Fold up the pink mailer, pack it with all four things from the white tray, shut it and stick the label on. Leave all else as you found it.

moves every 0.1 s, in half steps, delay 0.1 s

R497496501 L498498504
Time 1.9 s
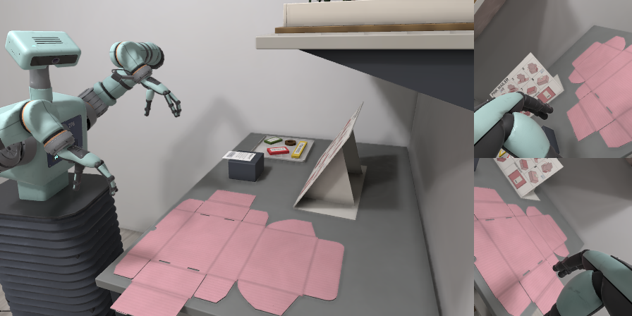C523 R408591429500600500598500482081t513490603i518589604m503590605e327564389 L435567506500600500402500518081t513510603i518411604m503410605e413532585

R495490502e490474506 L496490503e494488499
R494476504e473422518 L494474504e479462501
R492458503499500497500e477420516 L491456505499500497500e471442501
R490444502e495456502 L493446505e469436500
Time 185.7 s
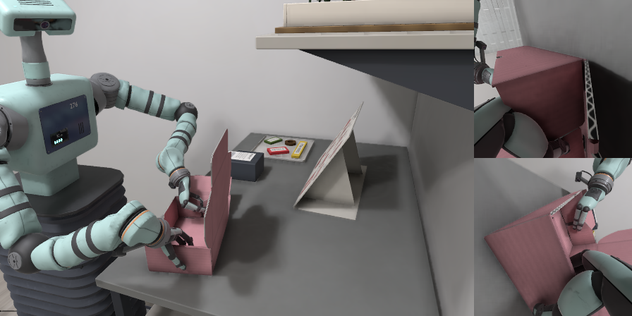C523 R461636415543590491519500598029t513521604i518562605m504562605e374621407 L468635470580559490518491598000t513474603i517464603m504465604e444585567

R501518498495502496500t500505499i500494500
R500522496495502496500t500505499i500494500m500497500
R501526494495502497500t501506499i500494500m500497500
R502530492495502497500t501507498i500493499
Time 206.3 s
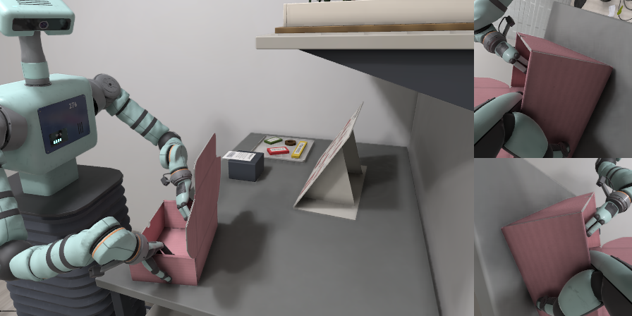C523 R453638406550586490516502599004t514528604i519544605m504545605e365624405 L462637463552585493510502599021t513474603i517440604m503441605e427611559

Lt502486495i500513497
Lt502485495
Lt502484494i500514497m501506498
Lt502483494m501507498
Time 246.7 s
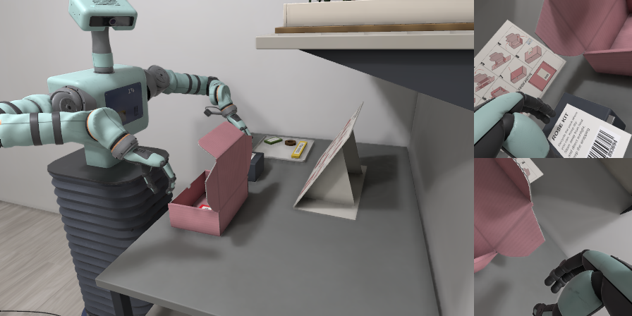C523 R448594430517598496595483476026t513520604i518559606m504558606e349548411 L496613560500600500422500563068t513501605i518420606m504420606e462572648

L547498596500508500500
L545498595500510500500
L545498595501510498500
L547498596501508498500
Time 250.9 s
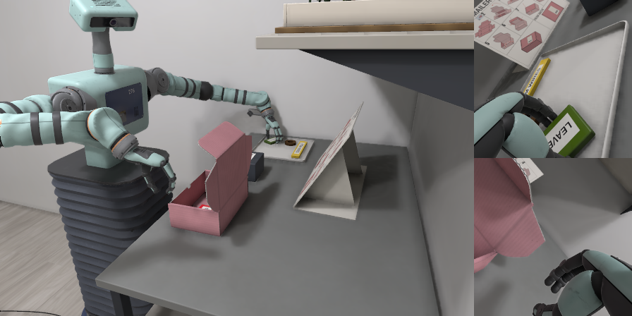C523 R448594430517598496595483476026t513520604i518559606m504558606e349548411 L536640639500600500440500580053t513494605i518428606m504428606e453580653

Lt500497500i500504500m500505500
Lt500497500i500504500m500506500
Lt500501500i500505500m500501500
Lt499500500i500501500m500501500
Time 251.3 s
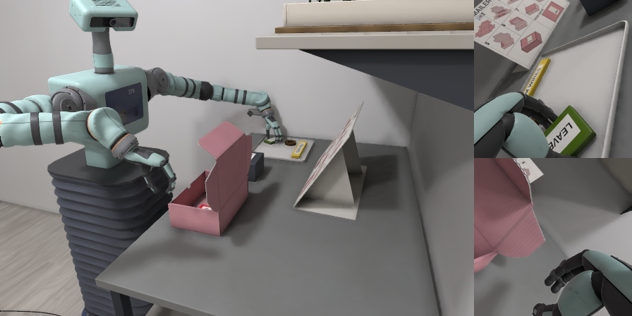C523 R448594430517598496595483476026t513520604i518559606m504558606e349548411 L536640639500600500440500580047t513493605i518432606m504433606e453580653

Lt500492499i500503499m500502499
Lt501485499i500506499m500505499
Lt501482498i500509498m500506498
hold
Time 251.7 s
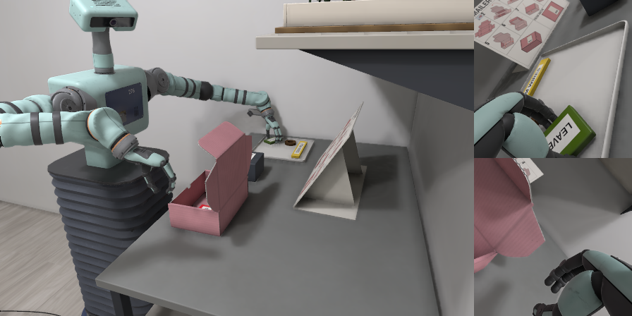C523 R448594430517598496595483476026t513520604i518559606m504558606e349548411 L536640639500600500440500580045t513491605i518433605m504433606e453580653

L498488499t501483498i499511499m500508499
L498472499m500508499
L495448493
L487418481
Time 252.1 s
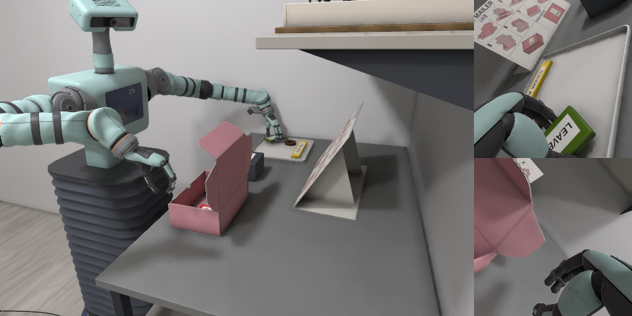C523 R449594430517598496595483476026t513520604i518559606m504558606e349548411 L536636639500600500440500580044t513491605i517434605m503434606e453579653

L476408462500496500500e480428533
L466418441500492500500
L457438424500488500500
L451460412497486501500
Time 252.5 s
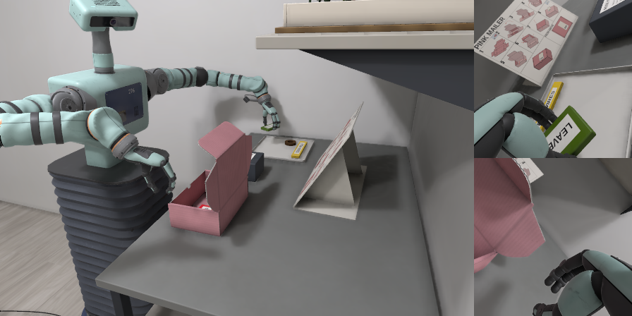C523 R448594430517598496595483476026t513520604i518559606m504558606e349548411 L531619629501600501436499577044t513491605i517434605m503434606e448564660

L449474407497486501500
L448482404497486501500
L448488404497486501500
L448492404497486501500
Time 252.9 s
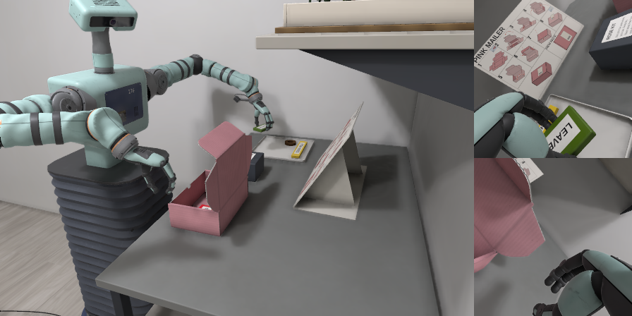C523 R448594430517599496595483476026t513520604i518559606m504558606e349548411 L520614608500600501428500570044t513491605i517434605m503434606e445550662

L447494403500486500500
L447496403500486500500
L448496406497486501500
L449496407497484501500
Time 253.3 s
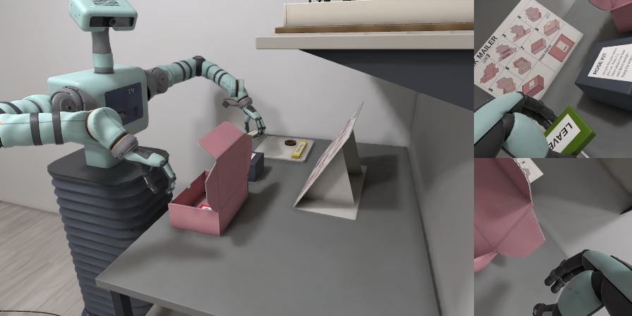C523 R448594430517598496595483476026t513520604i518559606m504558606e349548411 L509614587500600501421499562044t513491605i517434605m503434606e448552660

L450496405497484501500t500482497
L450496405497486501500
L450498405500486500500
L450498405500486500500
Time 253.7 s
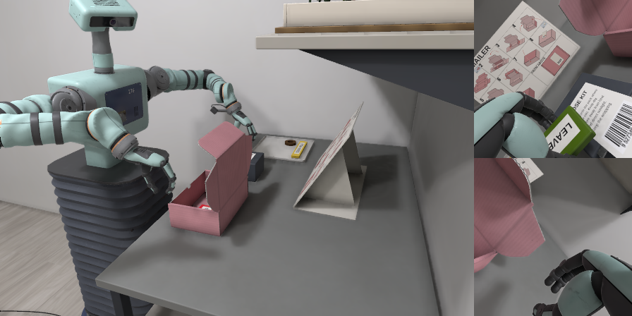C523 R448594430517598496595483476026t513520604i518559606m504558606e349548411 L499613566500600500415500552044t513491604i517434605m503434606e458567652

L453498404500486500500
L453498404500484500500
L455498405500484500500
L456500406498486499500
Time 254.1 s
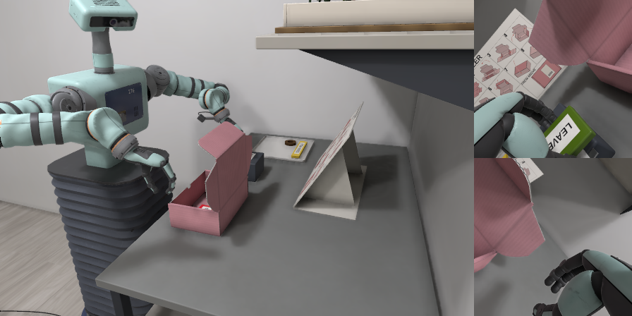C523 R448594430517599496595483476026t513520604i518559606m504558606e349548411 L489614544500600500409500542044t513491604i517434605m503434606e473579631

L460502403498488499500
L461502401499492502500
L465502401e508514382
L470504401e496514387
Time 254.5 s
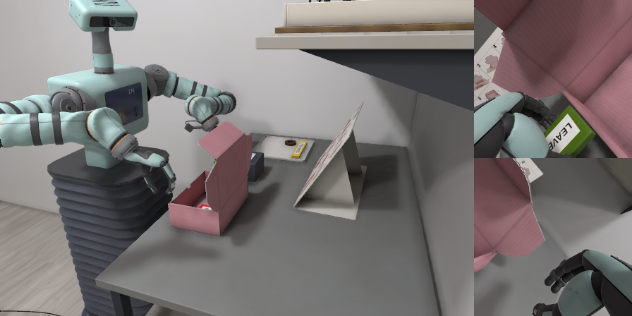C523 R448594430517599496595483475026t513520604i518559606m504558606e349547411 L481615521500600500406500535044t513491604i517434605m503434606e481583604

L472506402498500499500e489510393
L474506401e481506397
L481504424
L490500466
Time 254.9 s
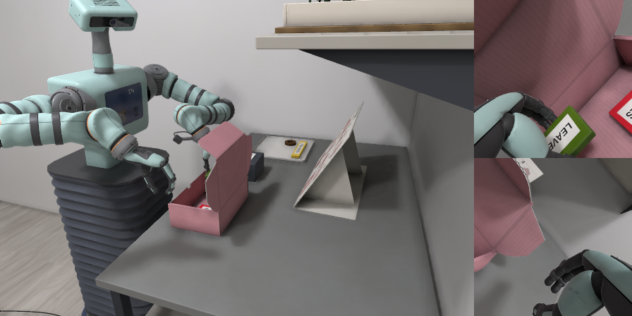C523 R448594430517598496595483475026t513520604i518559606m504558606e349547411 L475616499500600501406500535044t513491604i517434605m503434606e479585579

hold
hold
hold
hold
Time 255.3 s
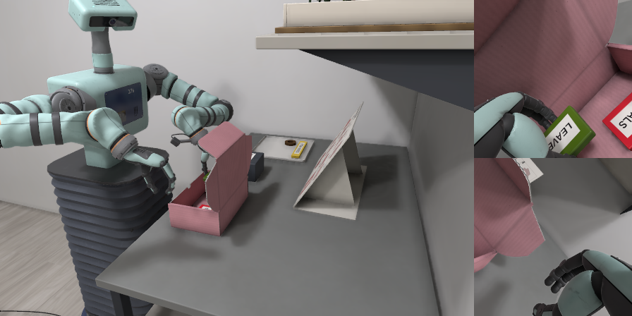C523 R448594430517598496595483476026t513520604i518559606m504558606e349548411 L475617497500600500406500535044t513491604i517434605m503434606e478585575

L499498502
L500498504
hold
hold
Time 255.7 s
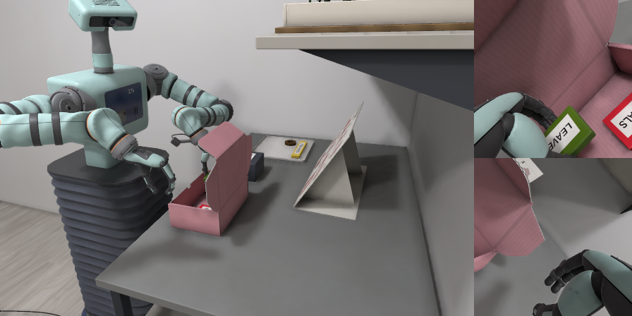C523 R448594430517598496595483476026t513520604i518559606m504558606e349548411 L475617497500600500406500535044t513491604i517434605m503434606e478586575

hold
hold
L500534500500502500500
L504572497500504500500
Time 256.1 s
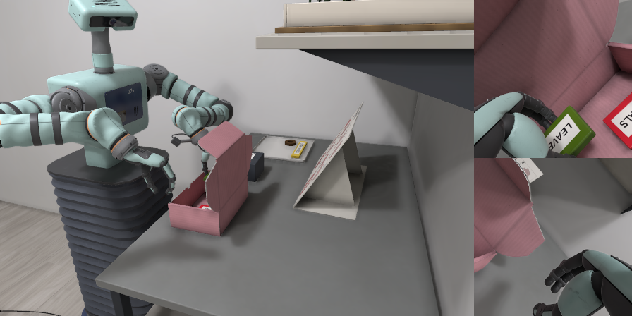C523 R448594430517598496595483476026t513520604i518559606m504558606e349548411 L475618497500600500407500536044t513491604i517434605m503434606e478586575

L503584499
L499580502
L498558504
L498534504
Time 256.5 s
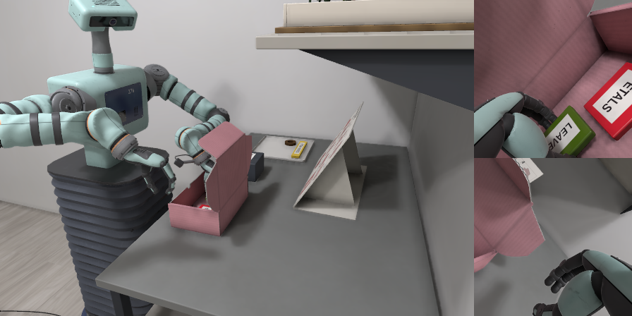C523 R448594430517598496595483476026t513520604i518559606m504558606e349548411 L476636496500600500407500537044t513491604i517434605m503434606e474594577

L499518502
L499508502
hold
hold
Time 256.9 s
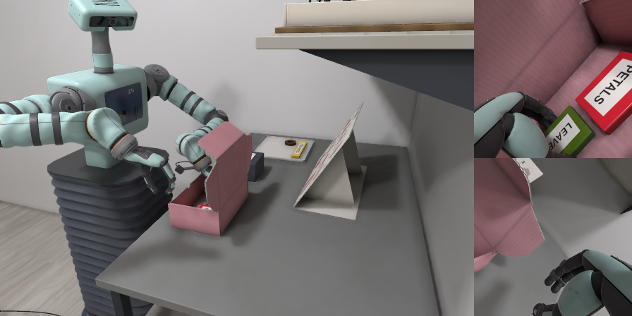C523 R448594430517598496595483476026t513520604i518559606m504558606e349548411 L476640496500600500407500537044t513491604i517434605m503434606e473596578

Lt499487499i500508499m500505499
Lt500496500i500503500m500502500
Lt500501500i500499500m500499500
L499498502i500498500
Lt500501500i500498500m500498500
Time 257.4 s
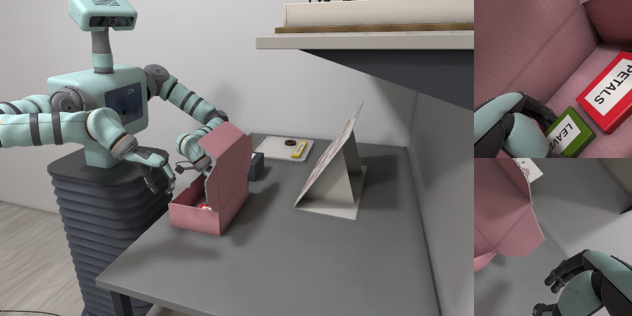C523 R448594430517598496595483476026t513520604i518559606m504558606e349548411 L476640496500600500407500537047t513493604i517433606m503433606e473596578

Lt500501500i500498500m500497500
Lt500505500i500494500m500492500
Lt500507500i500492500m500489500
Lt500504500m500489500
